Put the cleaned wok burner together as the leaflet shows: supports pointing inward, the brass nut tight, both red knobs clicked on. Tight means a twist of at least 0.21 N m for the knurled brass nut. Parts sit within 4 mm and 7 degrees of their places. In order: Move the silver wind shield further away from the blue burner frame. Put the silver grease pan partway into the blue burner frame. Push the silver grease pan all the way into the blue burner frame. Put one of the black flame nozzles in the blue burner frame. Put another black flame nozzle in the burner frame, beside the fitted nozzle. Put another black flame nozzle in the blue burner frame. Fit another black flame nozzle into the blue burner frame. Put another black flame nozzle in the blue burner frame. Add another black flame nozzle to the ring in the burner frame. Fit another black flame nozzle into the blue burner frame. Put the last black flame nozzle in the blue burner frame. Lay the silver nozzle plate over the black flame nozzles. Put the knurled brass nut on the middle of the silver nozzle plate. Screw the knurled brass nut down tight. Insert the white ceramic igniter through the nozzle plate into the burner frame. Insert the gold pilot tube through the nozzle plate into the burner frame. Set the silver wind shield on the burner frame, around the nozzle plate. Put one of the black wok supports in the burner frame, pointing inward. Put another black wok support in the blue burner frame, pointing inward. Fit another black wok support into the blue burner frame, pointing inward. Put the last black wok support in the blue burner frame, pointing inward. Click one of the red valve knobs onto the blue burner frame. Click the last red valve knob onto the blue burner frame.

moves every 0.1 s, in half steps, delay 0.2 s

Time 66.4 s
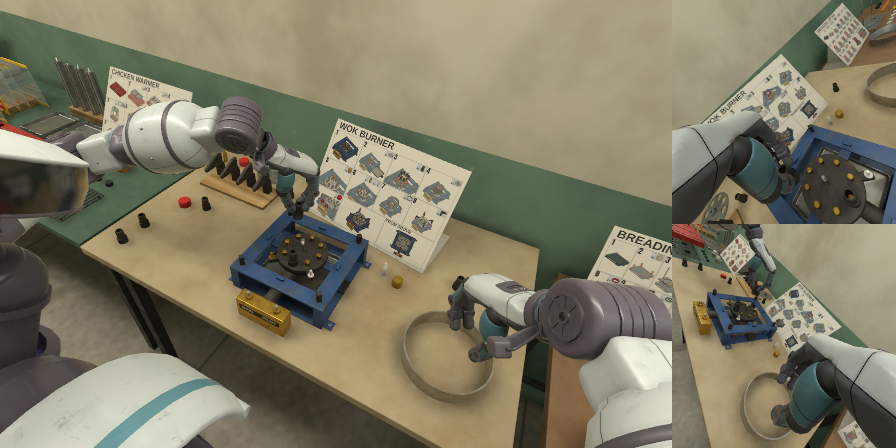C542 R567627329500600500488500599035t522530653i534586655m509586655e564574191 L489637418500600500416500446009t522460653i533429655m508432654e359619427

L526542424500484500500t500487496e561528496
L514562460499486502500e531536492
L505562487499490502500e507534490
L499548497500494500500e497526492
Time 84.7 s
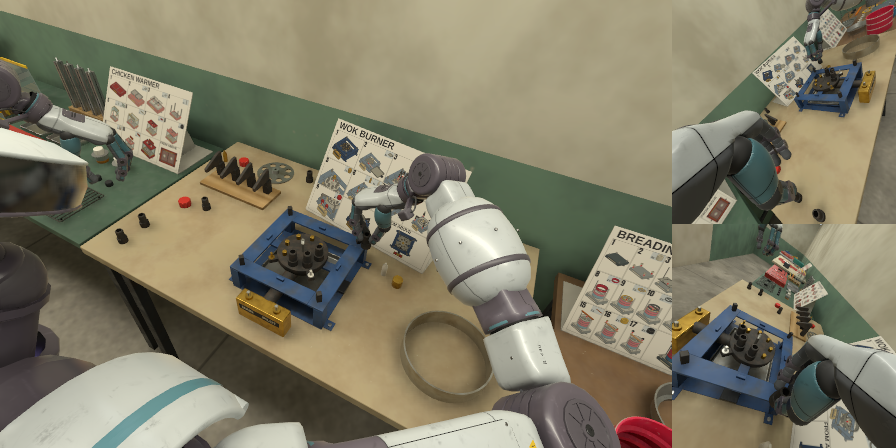C542 R531650410500600500422500563009t521543653i534572655m509571654e580623292 L375627428500600499411499454036t521470653i534414655m509414655e263573349

R418504511499480502500e479512550
R440508507499488502500
R461510505
R481508501502498501500
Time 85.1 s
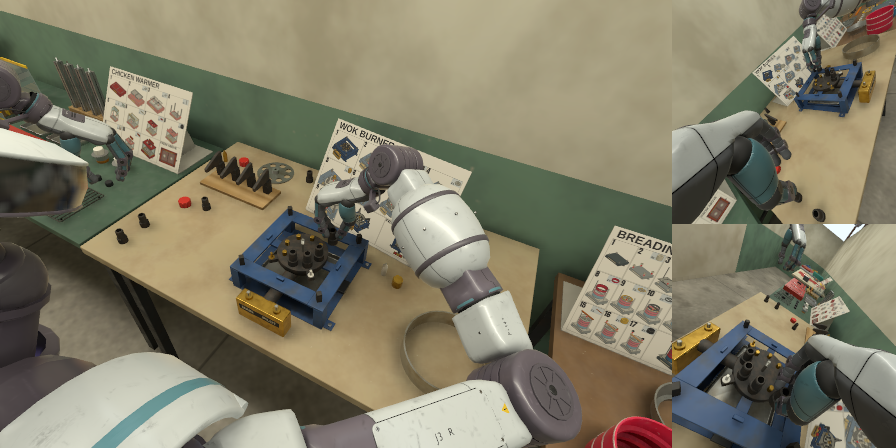C542 R511650413500600500413500549009t521543653i534572655m509571654e576625304 L375628429500600499411499454036t521470653i534414655m509414655e263573349

hold
hold
R503504499
R501510498
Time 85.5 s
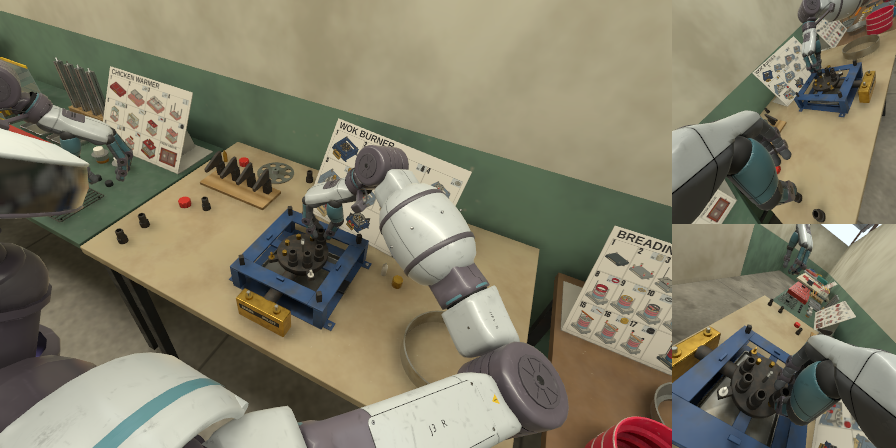C542 R506652413500600500412500547009t521543653i534572655m509571654e574627306 L375627429500600499411500454036t521470653i534414655m509414655e263573349

R501518498
R500522500
R500522500498502499500
R500516500
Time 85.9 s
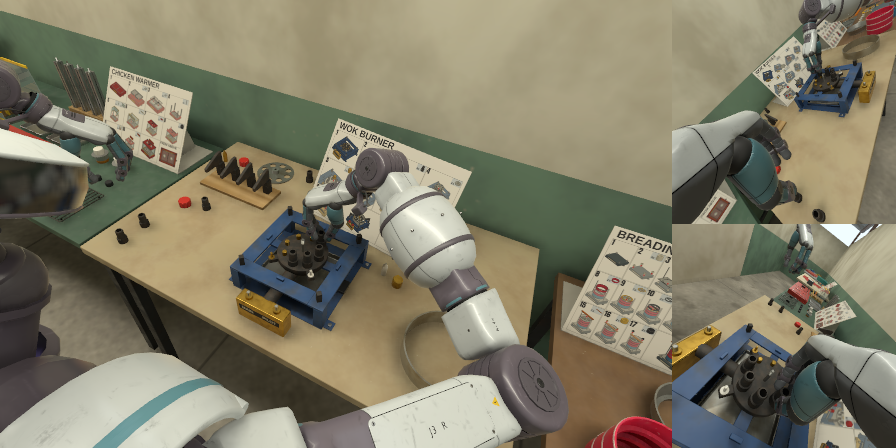C542 R506653413500600500412500547009t521543653i534572655m509571654e574628305 L375627429500600499411500454036t521470653i534414655m509414655e263573349

R501508498
hold
R501502498
hold
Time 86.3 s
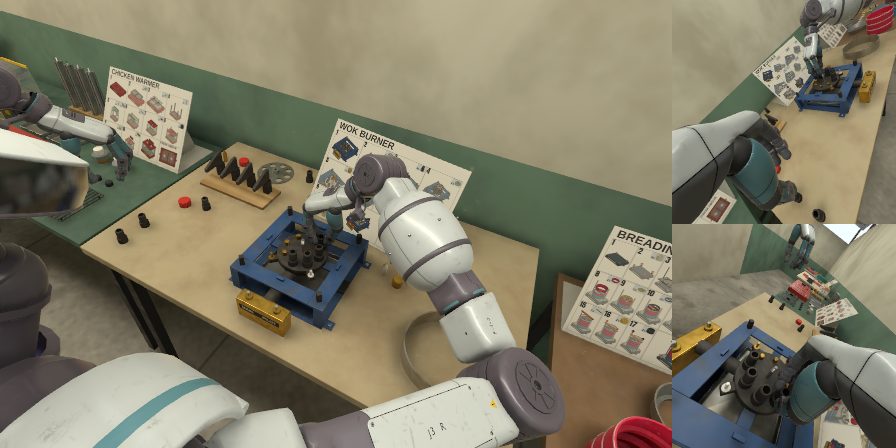C542 R506657413500600500412500548009t521543653i534572655m509572654e574629305 L375627429500600499411500454036t521470653i534414655m509414655e263573349

Rt502513496
Rt501507499i499496499m500497499 L507500508t500499500i500501500m500501500
R500500500t499500500i500499500m500499500 L517500520500504500500
Rt500499500i500501500m500501500 L532500535500508500500
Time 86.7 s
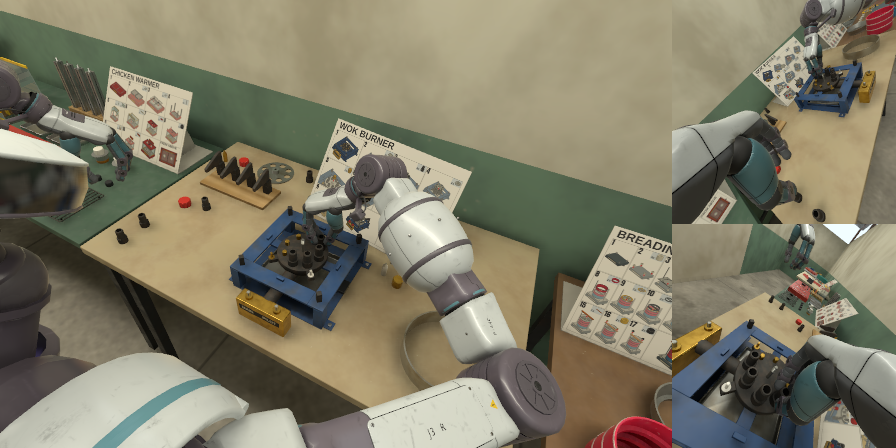C542 R506657413500600500412500548009t521543653i534572655m509572654e574629305 L375627429500600499411500454036t521470653i534414655m509414655e263573349

L546500551500512500500
Rt500500499i500501500m500501500 L557502564502514501500
Rt500499500i500501500m500501500 L565508574502516501500
Rt500495500i500505500m500506500 L567518575501516498500
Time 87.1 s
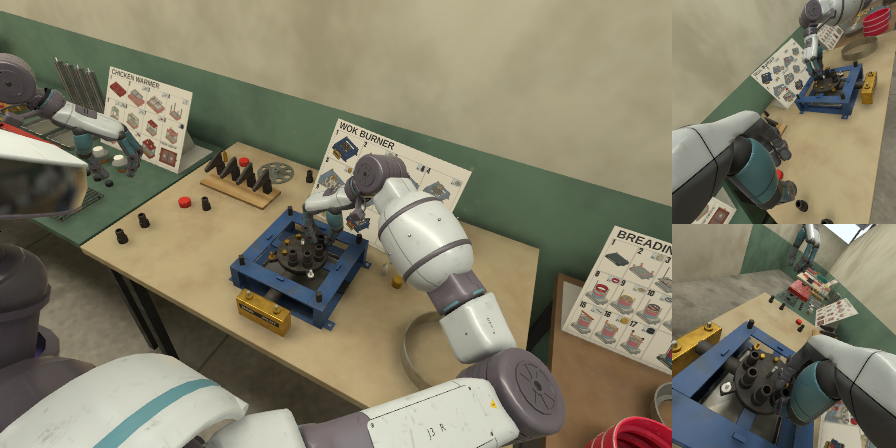C542 R506657413500600500412500548012t521541653i534574655m509573655e574629305 L380627435500600499409500458034t521469653i534415655m509415655e266578360

Rt501492500i500510499m500510499 L566532573501518498500
R500490500t501490500i499512499m500513499 L560548567502518501500
R500474500i499508500m500508500 L554564560502518501500e558554571
R500450500500502500500 L549576553502516501500
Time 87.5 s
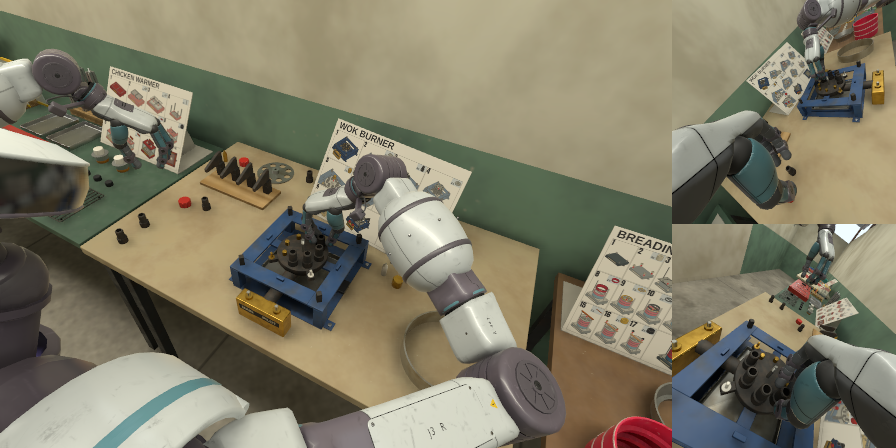C542 R506657413500600499412500548022t521536653i534579655m509579654e574629305 L393631450501600499405500469034t521469653i534415655m509415655e277593380

R500428500500508500500t500499500 L543580547503516499500
R504410497500516500500e512456502 L539586543503518499500
R509400491500522500500m500499500e519446494 L537588542502518501500
R522406471500524500500 L536582539502516501500
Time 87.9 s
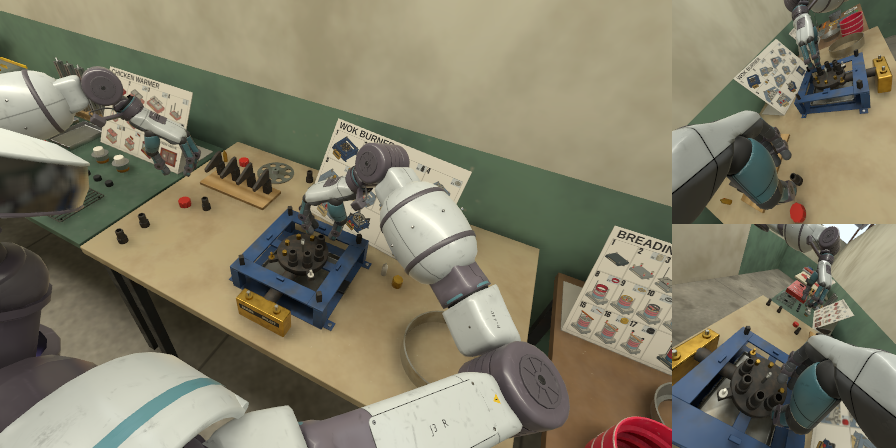C542 R506648413500600499413500549037t521530653i533587655m509587654e574625306 L404645461500600499402500481034t521469653i534415655m509415655e289604393

R540428444500526500500 L533574533502514501500
R559456422501526503500 L524558524503510499500
R565478410501526503500 L515544515
R566494408499524502500 L505528507
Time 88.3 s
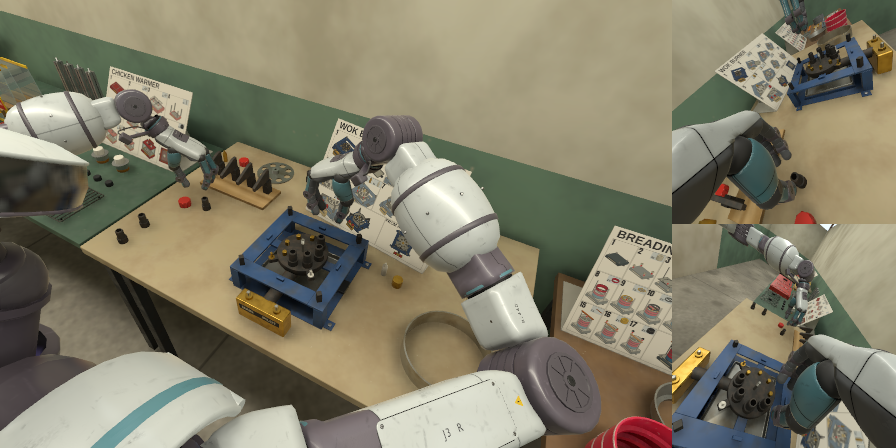C542 R510630408501600499422501563036t521530653i533587655m509586654e579616301 L410662469500600499400500493034t521469653i534415655m509415655e299613401

R566498408498524499500e526476372 L502514501500500500500
R567502411498524499500e520470366
R568500409498526499500
R568500409499526502500
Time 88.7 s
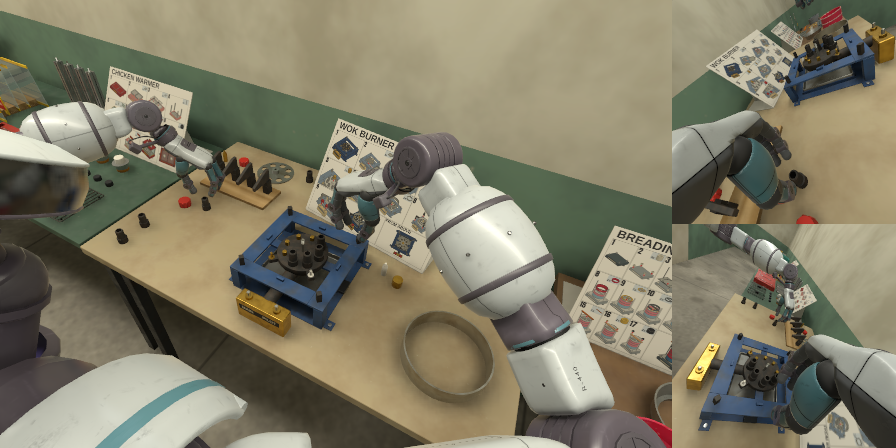C542 R523627389500600500435500576036t521530653i533587655m509586654e586613276 L413668471501600500400501495034t521469653i534415655m509415655e301617402

R568500409499524502500
R568500409500524500500
R567500411498524499500
R565500410498526499500
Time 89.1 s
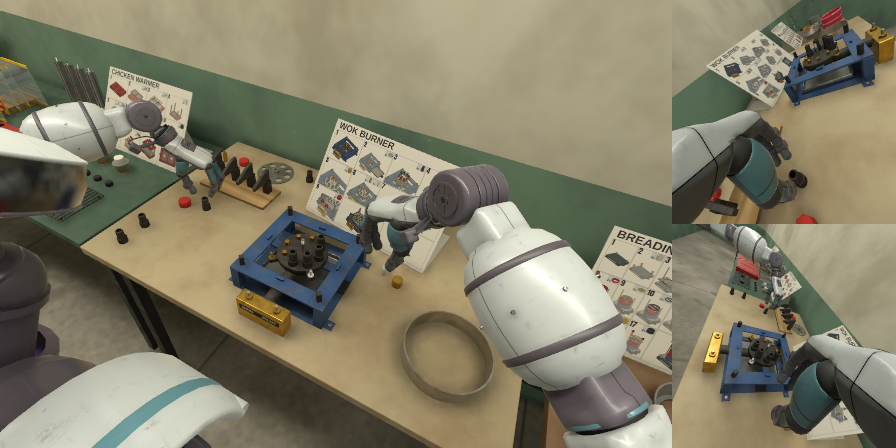C542 R537627371500600500449500586036t521530653i533587655m509586654e587606248 L412668471501600500400501495034t521469653i534415655m509415655e301616402

R566500408497526501500
R568500409499526502500
R568500409500524500500
R562500415500522500500e441432393
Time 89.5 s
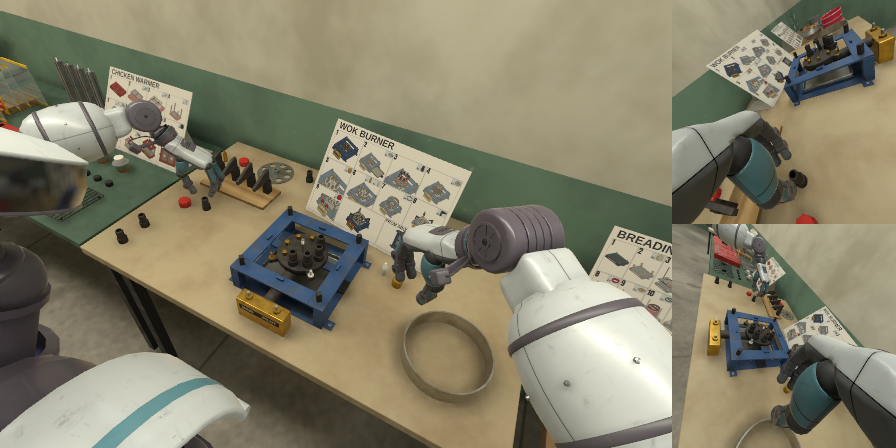C542 R550627353500600500466500594036t521530653i533587655m509586654e581593220 L412668471501600500400501495034t521469653i534415655m509415655e301616402

R555500425498520499500e445446411
R546500443500518500500
R534502457498514499500 L501500503
R521502473498508499500
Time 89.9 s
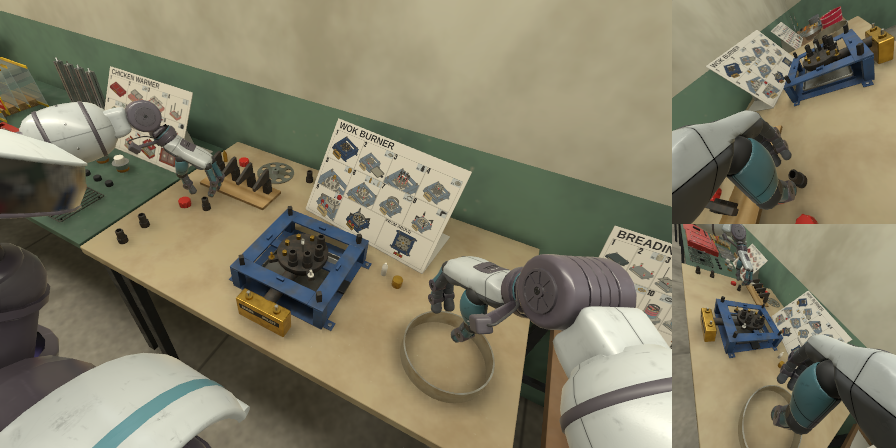C542 R563627335500600500481500598036t521530653i533587655m509586654e570579198 L412668471501600500400501495034t521469653i534415655m509415655e301617402

R511500488
R504500497
hold
hold
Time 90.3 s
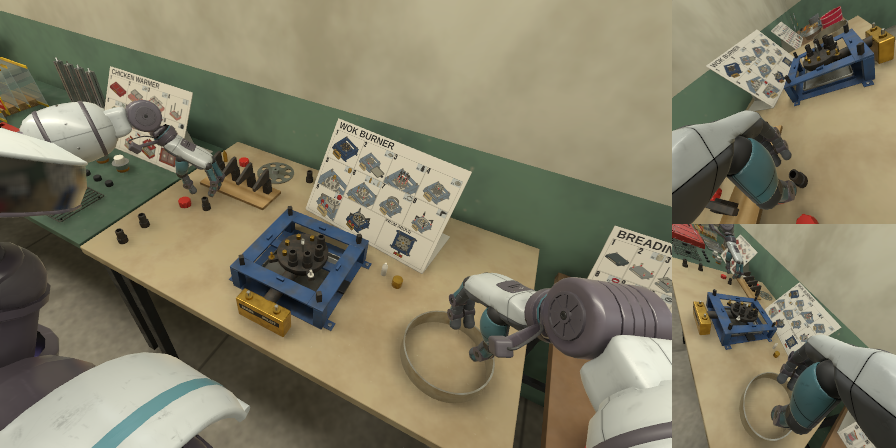C542 R568627329500600500488500599036t521530653i533587655m509586654e564574191 L412668471501600500400501495034t521469653i534415655m509415655e301617402

L502510496t500496500i500504500m500504500
L504520493500502500500t500495500i500505500m500506500
L502532492t500495500i500505500m500506500
L501534498t500495500i500505500m500506500
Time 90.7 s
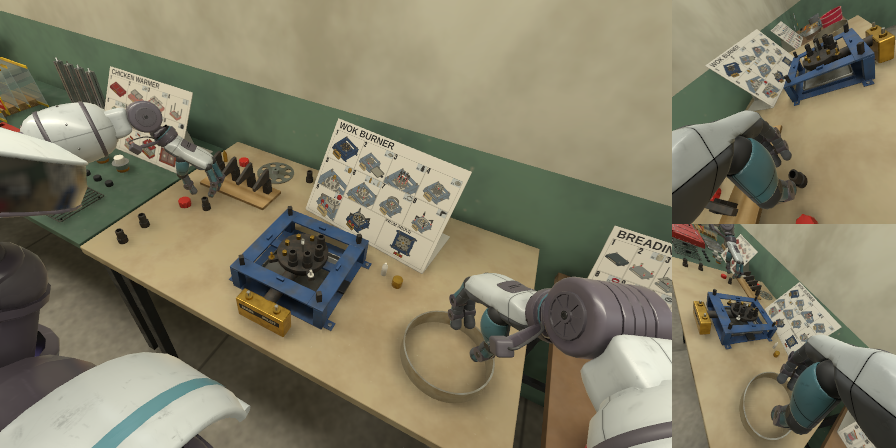C542 R568627329500600500488500599036t521530653i533587655m509586654e565574191 L413669471501600500400501495030t521467653i534417655m509417655e301617402

L500532500t500496500i500505500m500506500e502502501
L500522500t500495500i500505500m500506500
L498512499t500495500i500506500m500506500
Lt500495500i500506500m500506500
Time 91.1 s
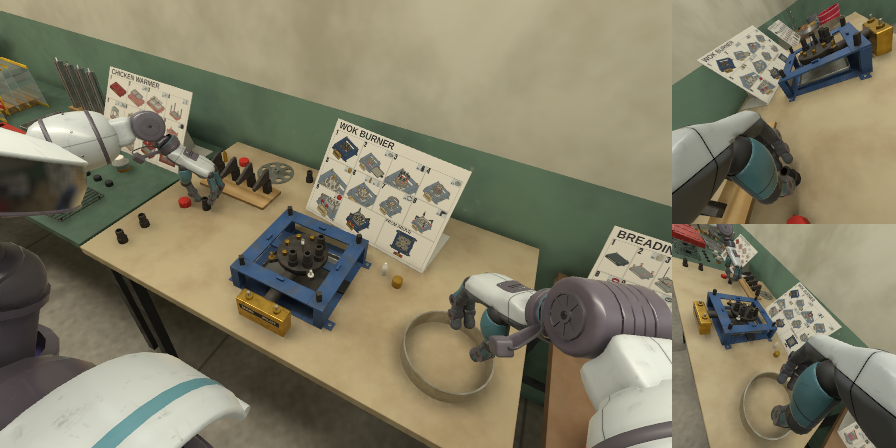C542 R568627329500600500487500599036t521530653i533587655m509586654e565574191 L413675471500600500400500496018t522462653i534423655m509425655e302618402

Lt500501500i500506500m500501500
L500500500t500497499i499501499m500503498
Lt500491498i499502499m499505498
Lt501486496i499503498m499506497
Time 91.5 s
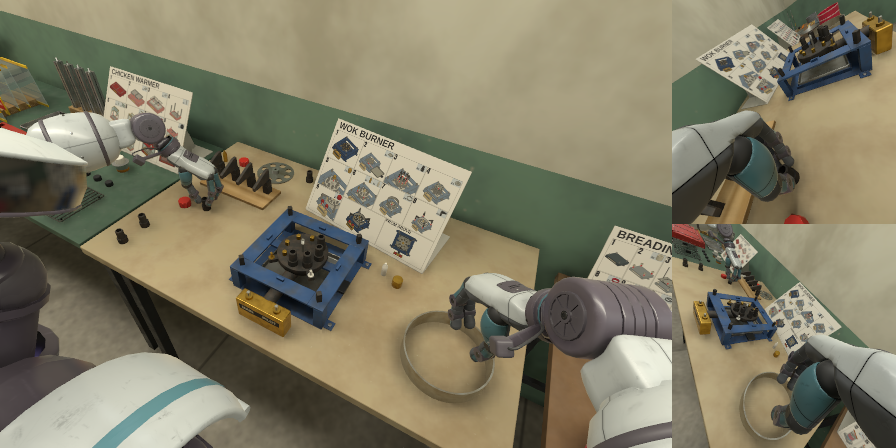C542 R568627329500600500487500599036t521530653i533587655m509586654e565574191 L413676470501600500400501496012t522461654i534429655m509428656e301618402

hold
Lt500489497i499505499
hold
hold
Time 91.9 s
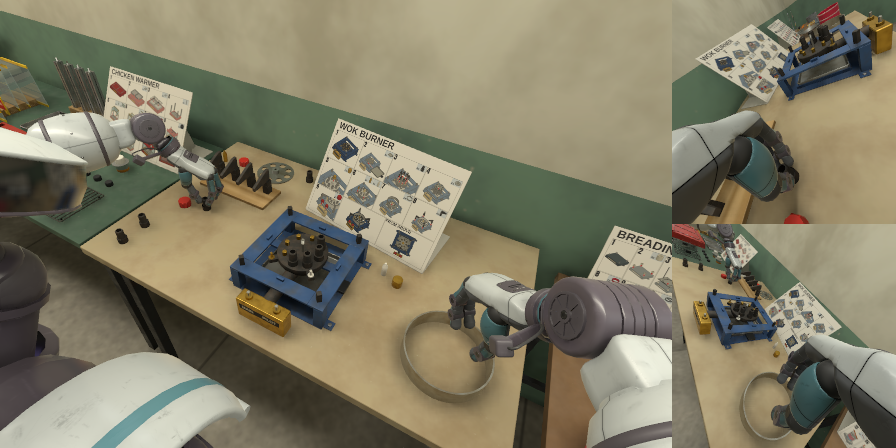C542 R568627329500600500487500599036t521530653i533587655m509586654e565574191 L413676470501600500400501496009t522458653i534428654m509428655e301618402

hold
L505484496
L513468489500498500500
L526450475502490501500i499505498
